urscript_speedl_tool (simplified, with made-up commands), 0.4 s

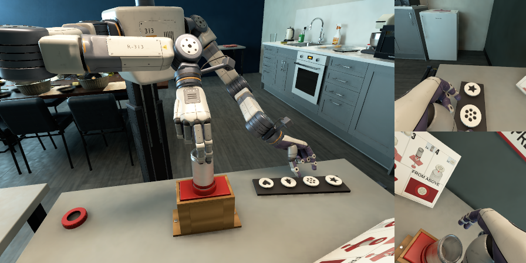R -5 254 419, 0 100 0, 11 0 -99, 86, tips 15 -4 124, 24 98 126, 7 97 125, -10 41 64, -22 39 58. L 343 455 561, 27 80 -54, -90 0 -44, 39, tips 15 -10 124, 15 -84 125, 6 -43 74, -10 -40 66, -21 -39 60. Base. Camera 509, -3 46 89, 100 6 0

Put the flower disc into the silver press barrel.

right: speedl(in_tool([-0.132, 0.050, -0.059, 0.00, -0.01, -0.64]), a=5)
right: rq_move(25)
right: set_thumb([0.000, 0.000, 0.000])
right: set_index([0.000, 0.000, 0.000])
right: set_middle([0.000, 0.000, 0.000])
right: set_ring([0.000, -0.002, 0.005])
right: set_little([0.002, 0.000, 0.003])
left: speedl(in_tool([0.001, -0.001, 0.000, 0.00, 0.00, 0.00]), a=5)
left: rq_move(143)
left: set_thumb([0.000, 0.000, 0.000])
left: set_index([0.000, 0.000, 0.000])
left: set_middle([0.000, 0.000, 0.000])
left: set_ring([0.000, 0.000, 0.000])
left: set_little([0.000, 0.000, 0.000])
set_base([0.000, 0.000, 0.000])
